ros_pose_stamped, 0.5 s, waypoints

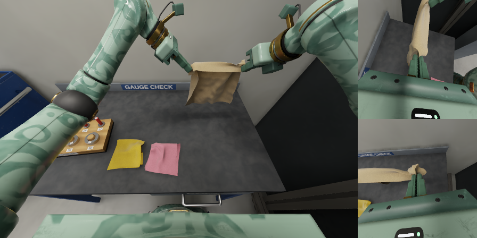R 547 -236 1126, 65 14 -75, 21 -98 0, 2. L 555 -32 1123, 2 -69 -72, -100 -4 1, 2. Base. Head 0 52. Camera 150 0 1344, 62 0 -79, 0 -100 0
right_pose: {position: {x: 0.5474, y: -0.2357, z: 1.1257}, orientation: {x: -0.929, y: -0.101, z: -0.354, w: 0.037}}
right_gripper: {position: 0.0021}
left_pose: {position: {x: 0.5546, y: -0.0321, z: 1.1234}, orientation: {x: 0.671, y: -0.641, z: 0.267, w: 0.261}}
left_gripper: {position: 0.0025}
base: {forward: 0.0000, left: 0.0000, turn_left: 0.000}
head: {pan: -0.001, tilt: 0.906}

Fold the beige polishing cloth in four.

right_pose: {position: {x: 0.5592, y: -0.2447, z: 1.1266}, orientation: {x: -0.925, y: -0.122, z: -0.356, w: 0.045}}
right_gripper: {position: 0.0017}
left_pose: {position: {x: 0.5676, y: -0.0278, z: 1.1249}, orientation: {x: 0.599, y: -0.703, z: 0.248, w: 0.291}}
left_gripper: {position: 0.0012}
base: {forward: 0.0002, left: -0.0003, turn_left: 0.000}
